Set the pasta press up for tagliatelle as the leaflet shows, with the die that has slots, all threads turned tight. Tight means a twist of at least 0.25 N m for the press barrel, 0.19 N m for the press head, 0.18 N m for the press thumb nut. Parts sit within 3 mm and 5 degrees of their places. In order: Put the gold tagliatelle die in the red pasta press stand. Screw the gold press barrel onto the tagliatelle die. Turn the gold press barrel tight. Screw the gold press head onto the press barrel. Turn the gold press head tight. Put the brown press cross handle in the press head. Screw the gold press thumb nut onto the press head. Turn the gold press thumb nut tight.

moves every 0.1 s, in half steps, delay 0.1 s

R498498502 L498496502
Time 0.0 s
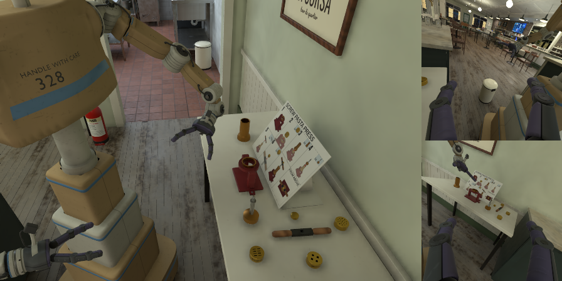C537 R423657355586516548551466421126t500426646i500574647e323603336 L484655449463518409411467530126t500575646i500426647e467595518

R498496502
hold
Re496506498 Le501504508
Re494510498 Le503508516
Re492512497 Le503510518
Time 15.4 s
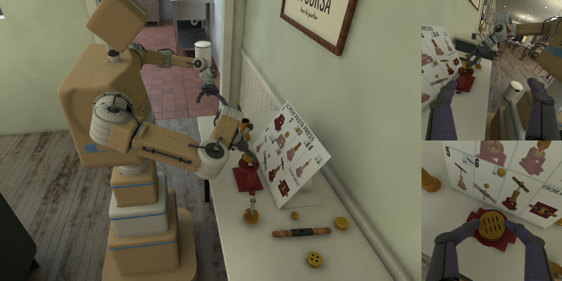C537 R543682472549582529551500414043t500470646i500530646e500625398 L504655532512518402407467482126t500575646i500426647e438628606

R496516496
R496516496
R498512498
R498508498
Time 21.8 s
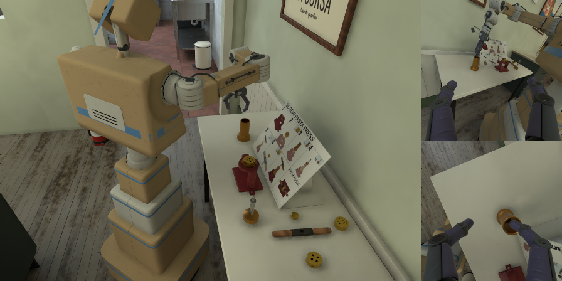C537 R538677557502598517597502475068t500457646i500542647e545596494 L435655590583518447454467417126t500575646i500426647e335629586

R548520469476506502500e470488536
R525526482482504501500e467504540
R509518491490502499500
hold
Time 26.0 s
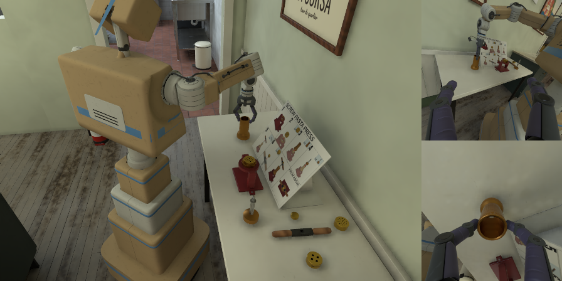C537 R546688552500600500596500471044t500470646i500530646e539596502 L435655590583518447454467417126t500575646i500426647e335629586

R467390516e469430514
R467398516e461428516
R473414512e463444514
R482440507e471468512
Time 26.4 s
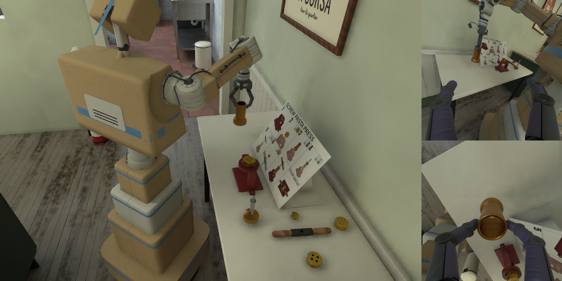C537 R540667556500600500596500471044t500470646i500530646e534581503 L435655590583518447454467417126t500575646i500426647e335629586

R492468501e481488511
Re490498507
hold
hold
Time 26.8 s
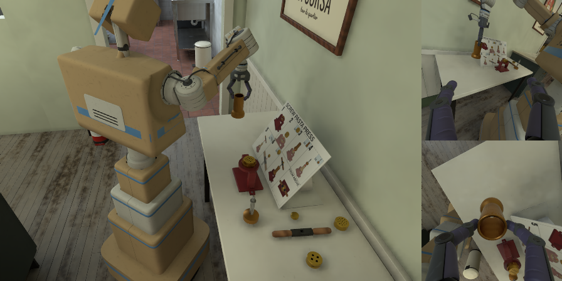C537 R537659557500600500596500471044t500470646i500530646e531577504 L435655590583518447454467417126t500575646i500426647e335629586

hold
B499498493
B498495480
B497492466
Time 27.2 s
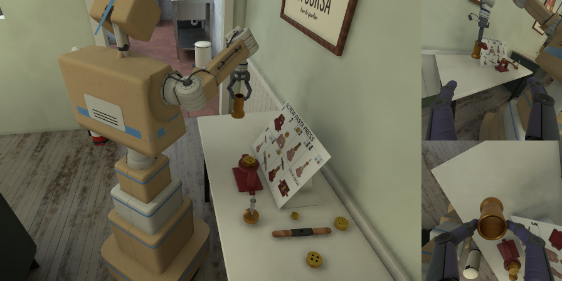C537 R538659556500600500595500470044t500470646i500530646e532577503 L435655590583518446454467418126t500575646i500426647e336629586

B495488454
B493486443
B493484436
B492483430
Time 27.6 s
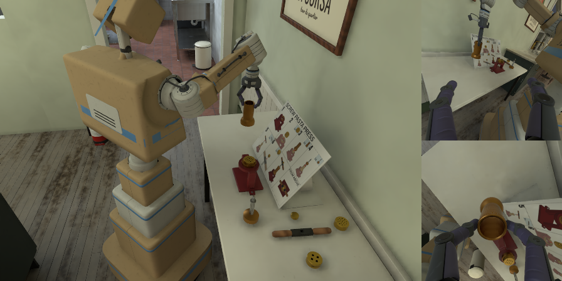C537 R550660535500600500591500458044t500470646i500530646e536577483 L453655582575518436443467425126t500575646i500426647e353629593

B492482427
B492482428
B492483432
R496494496 B493486440
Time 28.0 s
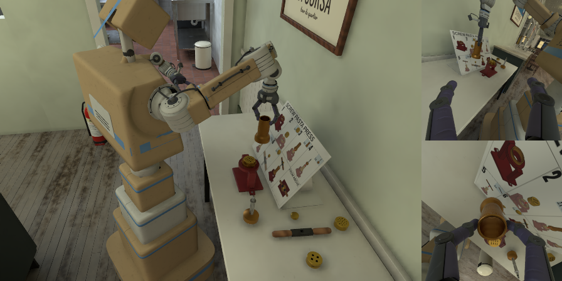C537 R563659499500600500579500439043t500470646i500530646e538577451 L478655566559518421428467439126t500575646i500426647e383629598

B495488450
B496490462
B497494475
B499497488
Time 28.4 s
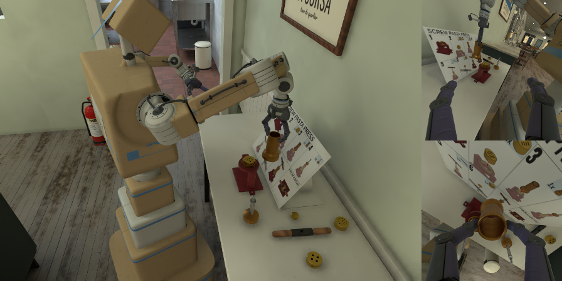C537 R567660472500600500569500427043t500470646i500530646e535577429 L493655551546518413419467451126t500575646i500426647e405629597

hold
hold
hold
hold
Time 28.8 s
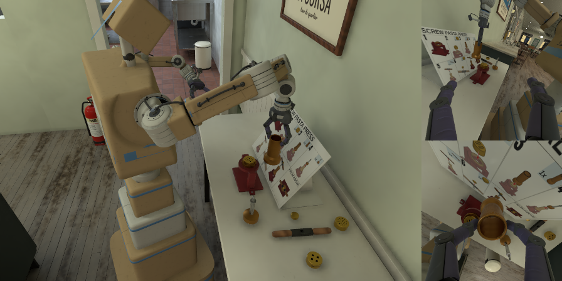C537 R567660468500600500567500426043t500470646i500530646e534577426 L495655549544518412418467453126t500575646i500426647e408629597

hold
R480484499500488500500
R460478501500472500500e493474492
R440480504500456500500e491468485
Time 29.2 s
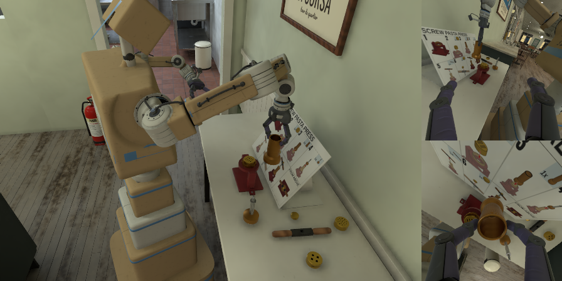C537 R565659469500600500570500428043t500470646i500530646e534576425 L495655549544518412418467453126t500575646i500426647e408629597

R424488503500444500500e493474484
R420500505500442500500e495484488
R428512505500446502500e498496498
R450518503500458502500e502504504
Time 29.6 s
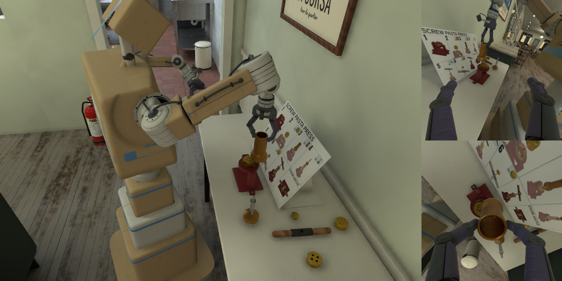C537 R550658470501600500592499460044t500470646i500530646e532570421 L495655549544518412418467453126t500575646i500426647e408629597

R470518500500468502500e502506506
R484510497500482502500e500504506
hold
hold
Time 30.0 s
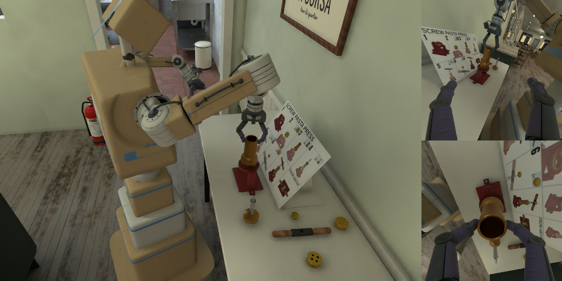C537 R543663471500600499599500484044t500470646i500530646e533571422 L495655549544518412418467453126t500575646i500426647e408629597

hold
hold
hold
hold
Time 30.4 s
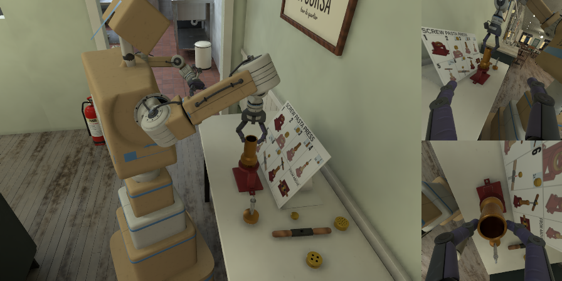C537 R543663471500600499599500484044t500470646i500530646e533571421 L495655549544518412418467453126t500575646i500426647e408629597

R500492494
hold
hold
R498494498
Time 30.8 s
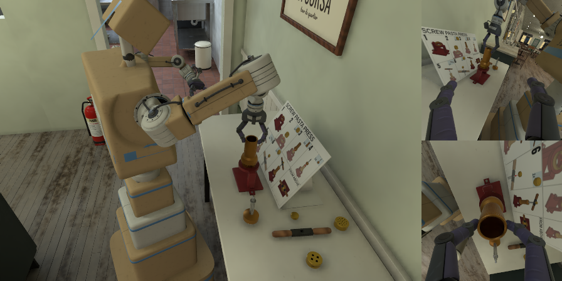C537 R543662471500600500599500484044t500470646i500530646e533571421 L495655549544518412418467453126t500575646i500426647e408629597

hold
R498494500502490500500
R500496502502476500500
R500502502500474498500
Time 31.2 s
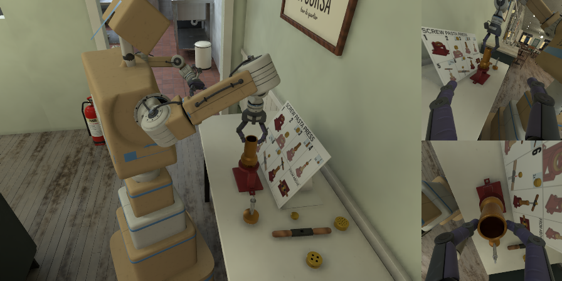C537 R543663471500600500599500487044t500470646i500530646e533571421 L495655549544518412418467453126t500575646i500426647e408629597

R500510500500484498500
R498514498500492500500
R498512498
R498506498
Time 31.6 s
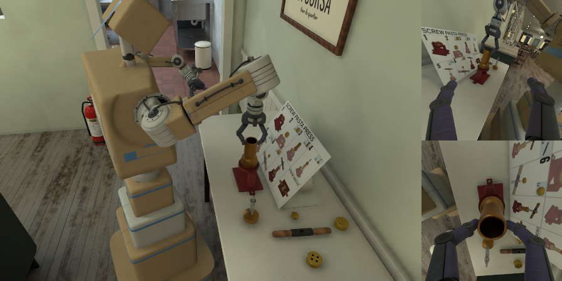C537 R543666472500600500600500501044t500470646i500530646e533572422 L495655549544518412418467453126t500575646i500426647e408629597

hold
hold
hold
R500498496500532500500
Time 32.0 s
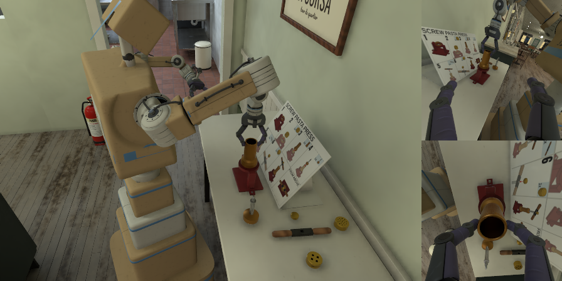C537 R543667472500600500600500501043t500470645i500530646e533573423 L495655549544518412418467453126t500575646i500426647e408629597

R500498496500566500500
R500498496500588500500
R500498496500600500500
R498498494500604500500
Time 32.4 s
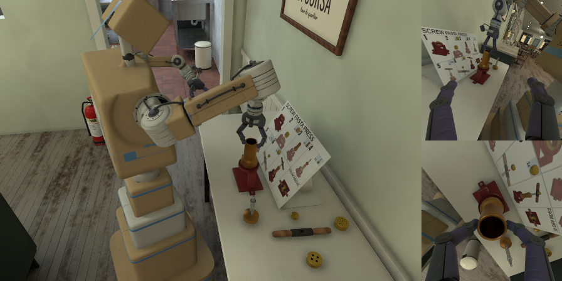C537 R543667472500600500587500450043t500470645i500530646e534575422 L495655549544518412418467453126t500575646i500426647e408629597

R498498494500604500500
R498498494500604500500e502506502
R498498494500604500500e500500504
R498498494500608500500e500502504
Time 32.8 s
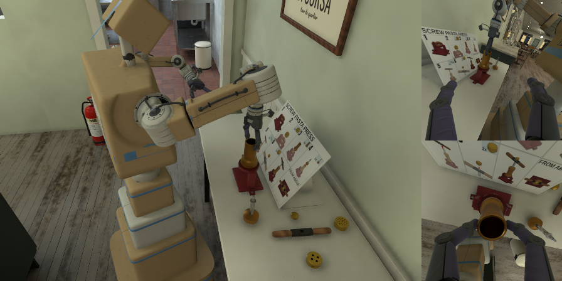C537 R543667472500600500525500403043t500470645i500530646e536578421 L495655549544518412418467453126t500575646i500426647e408629597

R496498494500606500500e500502504
R496498494500608500500e500502504
R496498496500606500500e500502502
R496498496500606500500e500504504
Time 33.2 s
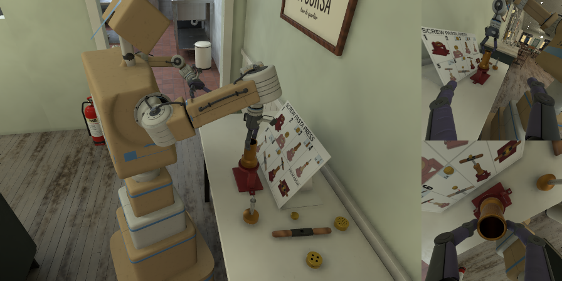C537 R543667472500600500447500415043t500470645i500530646e536578421 L495655549544518412418467453126t500575646i500426647e408629597

R496498496500606500500e500502504
R496498496500604500500e500502504
R496498496502604500500e500502504
R496498496502604500500e500502504
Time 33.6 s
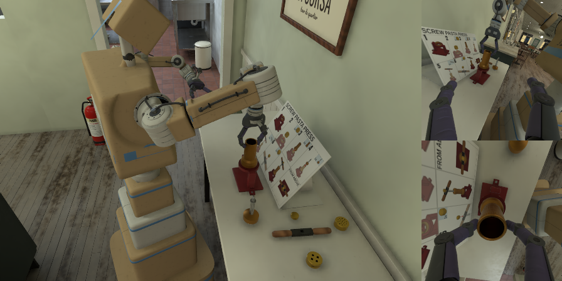C537 R543667472500600500402500479043t500470645i500530646e536578421 L495655549544518412418467453126t500575646i500426647e408629597

R496498498500606502500e500502506
R496498498500604502500e497500508
R496498498500606500500
R496498498500606500500e500500504
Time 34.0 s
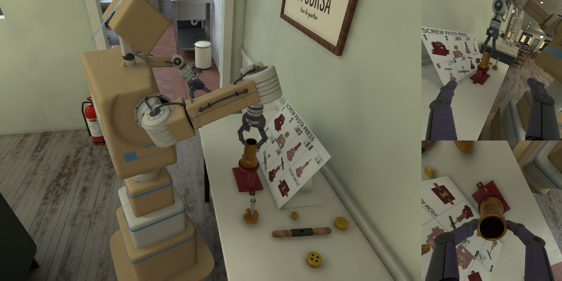C537 R543667472500600500417500556043t500470645i500530646e536578421 L495655549544518412418467453126t500575646i500426647e408629597

R496498498502608500500e500500504
R498496498500606500500e500502504
R498494498500606500500e498500506
R498494498500604500500e500502504
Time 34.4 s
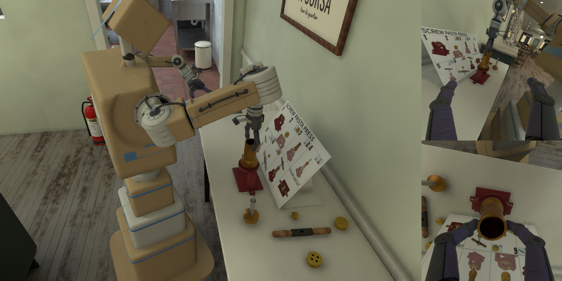C537 R543667472500600500484500599043t500470645i500530646e536579421 L495655549544518412418467453126t500575646i500426647e408629597

R498492498502606500500e498496504
R498492498502606500500e500500504
R498490498500600500500e500502504
R500490498500590500500e498496506
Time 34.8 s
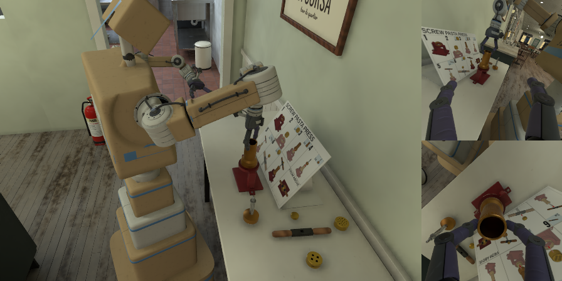C537 R543667472500600500559500580044t500470645i500530646e536578421 L495655549544518412418467453126t500575646i500426647e408629597

R498490498500570500500e498496504
R498490496500542500500e500502502
Re500502502
hold
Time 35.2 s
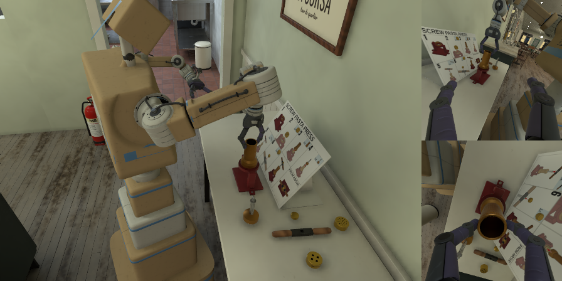C537 R543667472500600500588500548044t500470646i500530646e536579421 L495655549544518412418467453126t500575646i500426647e408629597

hold
R498494496t500513497i500480495
Rt500499500i500499500
Rt500498500i500502500
Rt500496500i500504500
Rt500493500i500506500
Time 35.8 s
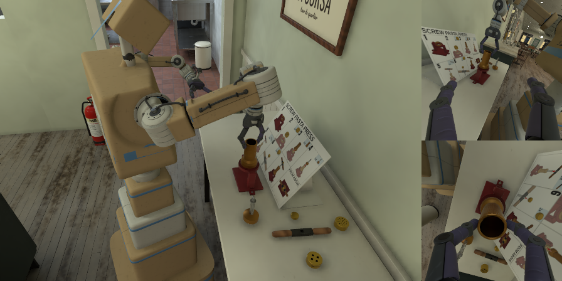C537 R543667472500600500588500548048t500468646i500532647e536579421 L495655549544518412418467453126t500575646i500426647e408629597

Ri500506499
Ri500503499
Ri500501500
R498498498500484500500
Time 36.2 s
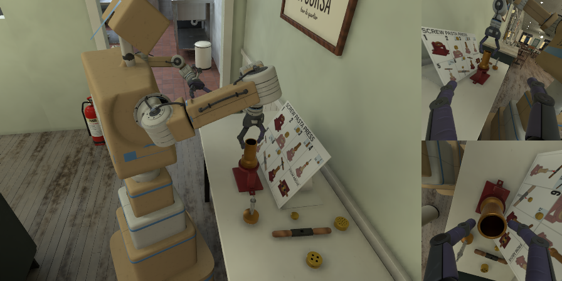C537 R543667472500600500588500548060t500462646i500538646e536579421 L495655549544518412418467453126t500575646i500426647e408629597

R498498498500452500500e496490506
R500498498502424500500
R500498496502406500500
R498498496500398500500e492484507
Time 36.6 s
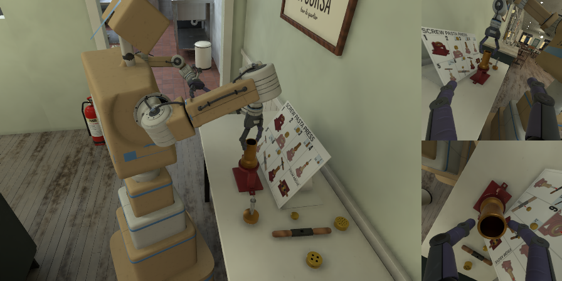C537 R543667472500600500567500574060t500461646i500538647e535577421 L495655549544518412418467453126t500575646i500426647e408629597

R498498498500394500500
R498498498500396498500
R498498498500394500500e489482509
R498498496500394500500
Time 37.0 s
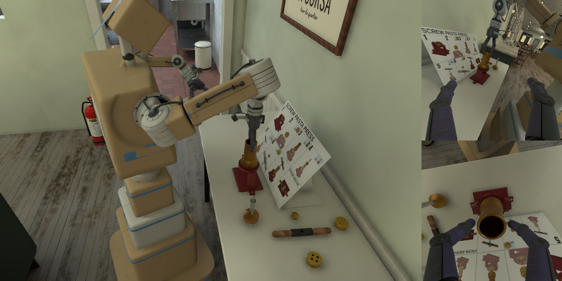C537 R543667472500600500495500600060t500461646i500538647e534574422 L495655549544518412418467453126t500575646i500426647e408629597

R500498496500396500500
R498498498500396500500e498498504
R498498498500396500500
R498498496500394500500e502504502
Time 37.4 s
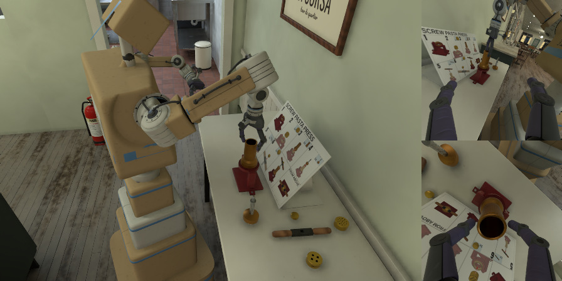C537 R543667472500600500425500566060t500461646i500538647e532571423 L495655549544518412418467453126t500575646i500426647e408629597

R498498496500392500500
R500498498500396500500e502504502
R500498498502396500500
R498498496502396500500e502504502
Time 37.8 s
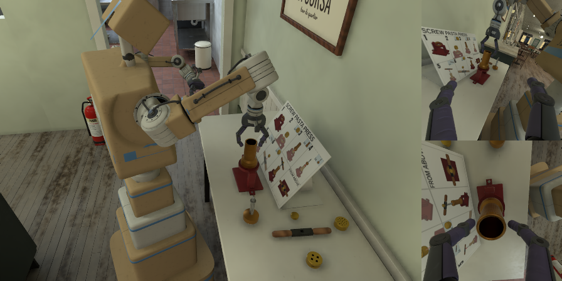C537 R543667472500600500400500491060t500461646i500538647e532571424 L495655549544518412418467453126t500575646i500426647e408629597

R498498498500396498500
R498498498500394498500e500504504
R498498498500392500500
R498498496500396500500e502504502
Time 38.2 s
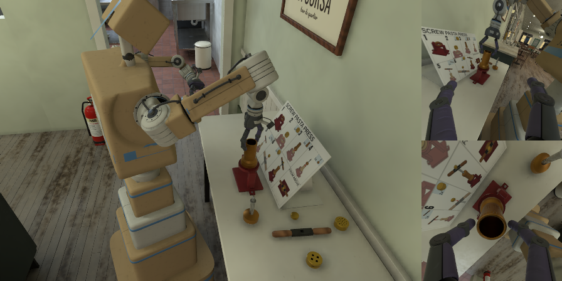C537 R543667472500600500438500422060t500461646i500538647e532571424 L495655549544518412418467453126t500575646i500426647e408629597

R498498498500396500500
R498500498500396500500e502506502
R500498498502394500500
R500498496502394500500e500502500
